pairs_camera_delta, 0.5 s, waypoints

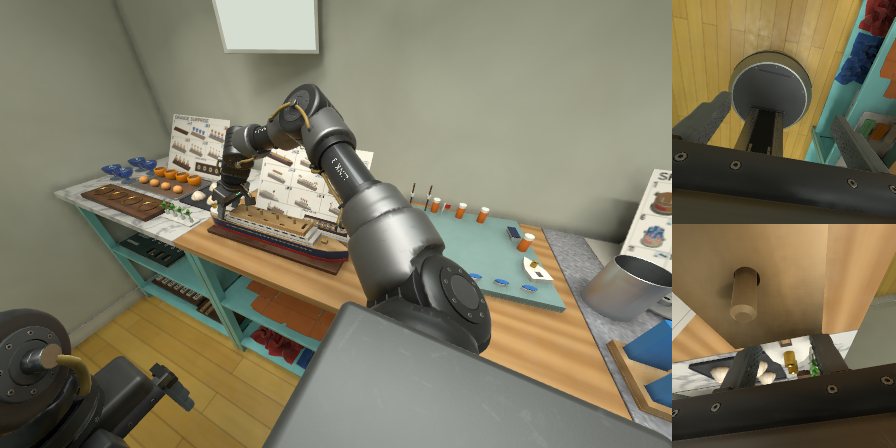R -371 -46 771, -44 60 67, -40 54 -75, 51. L -228 265 252, 0 81 58, 45 -52 73, 110. Base. Head -63 35. Camera 489, 0 -81 -58

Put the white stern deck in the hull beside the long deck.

R: position x=+0 y=-2 z=-1 rotation rx=+0.0 ry=-0.3 rz=+0.4 grip=+13 | L: position x=+0 y=+0 z=+0 | base forward=+0 left=+0 turn_left=+0.0
